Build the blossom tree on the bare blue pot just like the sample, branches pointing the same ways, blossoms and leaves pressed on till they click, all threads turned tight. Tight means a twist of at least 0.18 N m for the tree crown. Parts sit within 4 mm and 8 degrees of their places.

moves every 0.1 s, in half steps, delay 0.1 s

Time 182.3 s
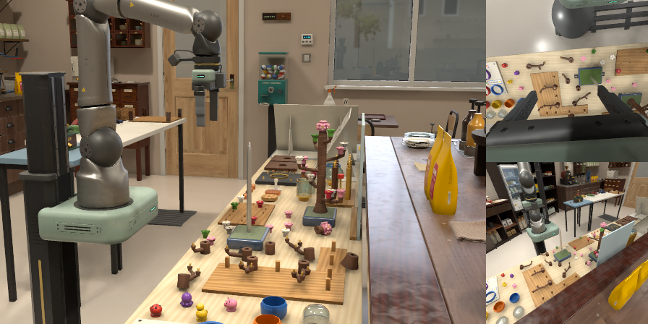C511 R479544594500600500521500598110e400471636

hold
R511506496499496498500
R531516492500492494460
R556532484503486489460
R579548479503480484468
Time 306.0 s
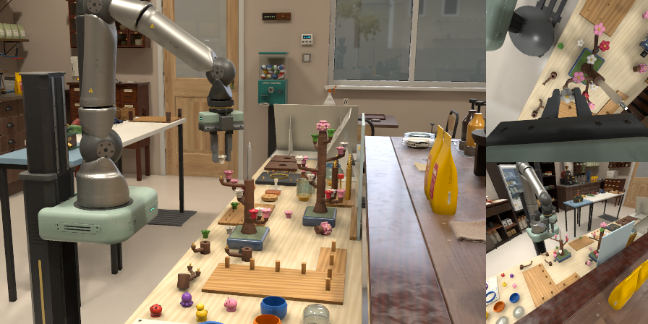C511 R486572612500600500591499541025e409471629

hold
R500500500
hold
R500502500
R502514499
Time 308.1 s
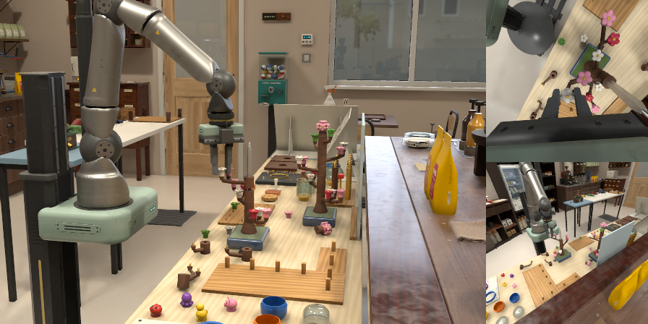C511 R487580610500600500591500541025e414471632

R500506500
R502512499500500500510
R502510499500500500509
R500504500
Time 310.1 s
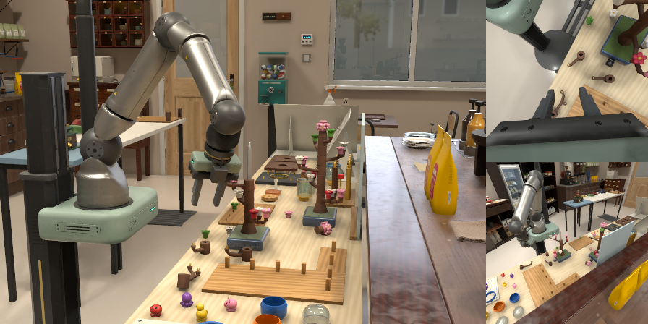C511 R477591570474591531592514537044e455488622

R462540415518492517500e559574420
R461540418516490518500
R467548431513490515500
R473554450510494512500
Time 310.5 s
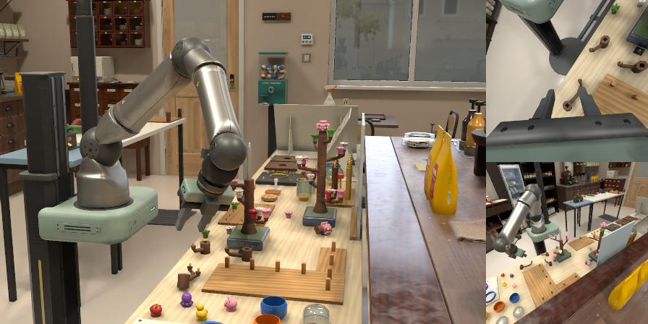C511 R469601552459582540587520546044e469504604

R485552471506496506500
R494544487
R499524496
hold
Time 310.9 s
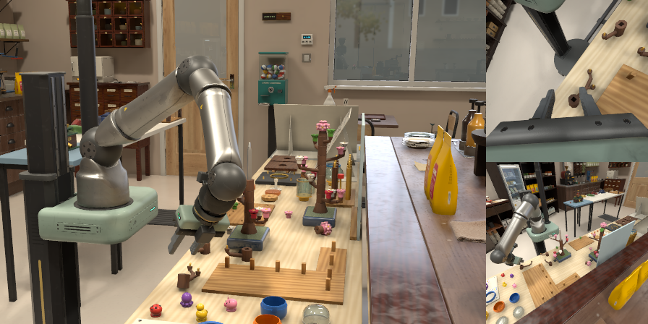C511 R466611546455578543585522549044e473515595

hold
hold
R500520500501500502500
R500540500
R500550500
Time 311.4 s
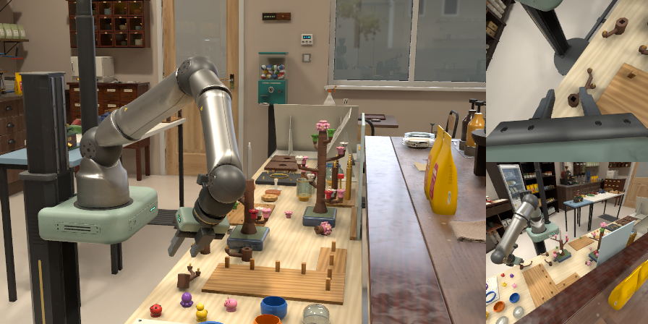C511 R466613546455578542584522549044e474516594

R500550500
R502542499
R502528499
R500512500500502500500
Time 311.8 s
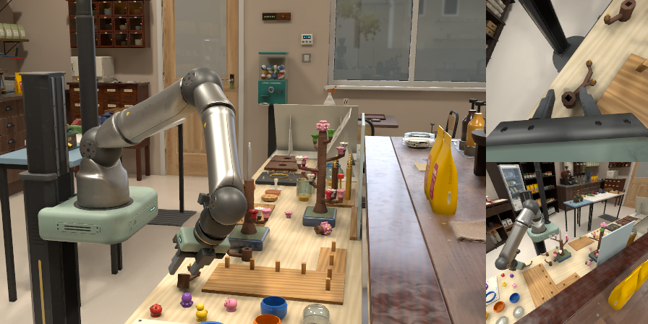C511 R466623546454578543584523549044e476523591

hold
R500500500500500500500
R500500500500500500460
R500500500500500500460
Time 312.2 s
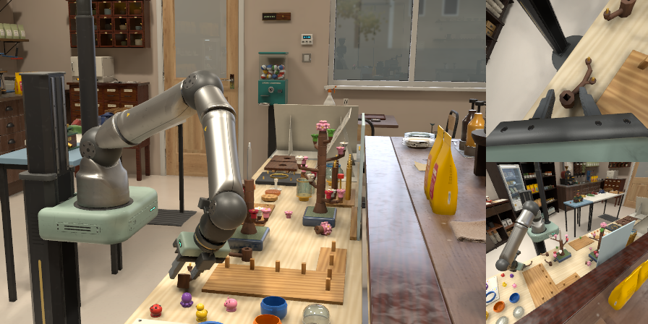C511 R466625546455578543585523548044e476524590

R500500500500500500473
hold
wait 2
R500480500e501492510
R501458502
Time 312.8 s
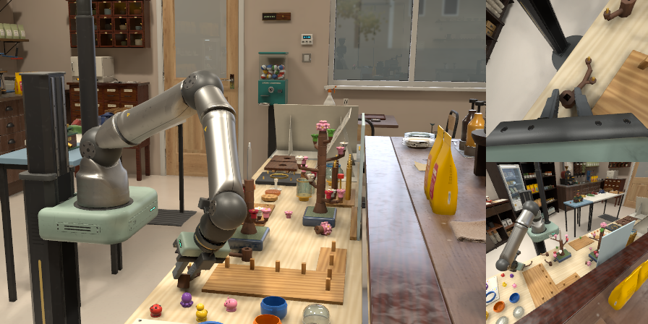C511 R466625546455578543585523548027e476524590

R507438515502504499500
R515422529505512496500
R527416550508520493500
R535420569510528493500
